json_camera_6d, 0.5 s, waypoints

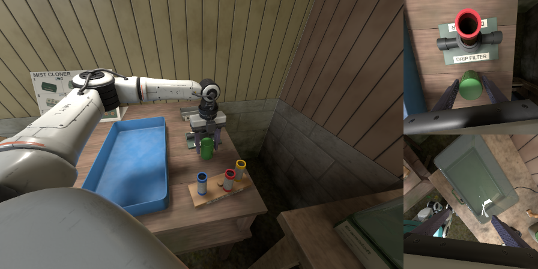R 466 167 12, 0 79 62, 82 36 -45, 128. L 23 62 601, 0 79 62, 96 -17 21, 70. Base. Head 35 38. Camera 1322, 0 -79 -62
{"right": {"position": [0.466, 0.167, 0.012], "rotation": [0.575, -0.505, 0.643, 0.818, 0.355, -0.452], "gripper": 0.128}, "left": {"position": [0.023, 0.062, 0.601], "rotation": [-0.271, -0.593, 0.758, 0.962, -0.168, 0.213], "gripper": 0.070}, "base": [0.000, 0.000, 0.000], "head": [0.612, 0.665]}

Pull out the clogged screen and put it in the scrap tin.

{"right": {"position": [0.466, 0.167, 0.012], "rotation": [0.575, -0.505, 0.643, 0.818, 0.355, -0.452], "gripper": 0.128}, "left": {"position": [0.017, -0.017, 0.567], "rotation": [0.065, -0.753, 0.655, 0.992, -0.023, -0.125], "gripper": 0.070}, "base": [0.000, 0.000, 0.000], "head": [0.612, 0.665]}
